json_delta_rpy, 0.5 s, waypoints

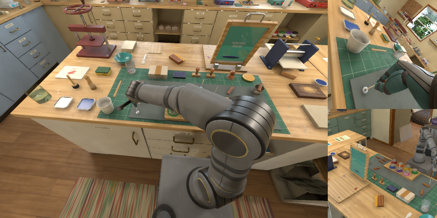R 375 351 83, 0 0 -100, 87 50 0, 0, tips 13 31 105, 14 43 105, 5 37 61. Base. Head 6 54. Camera 12 167 573, 58 6 -81, 10 -99 0

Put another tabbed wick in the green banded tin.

{"arm": {"position": {"x": 6.5, "y": -141.6, "z": 67.8}, "rotation": {"roll": -0.6, "pitch": -0.8, "yaw": 0.0}, "thumb": {"thumb_x": 0.3, "thumb_y": 2.7, "thumb_z": -0.8}, "index": {"index_x": -0.4, "index_y": 1.5, "index_z": -0.4}, "middle": {"middle_x": 0.0, "middle_y": 0.0, "middle_z": -0.1}}, "base": {"forward": 0.0, "left": -0.1, "turn_left": 0.0}}
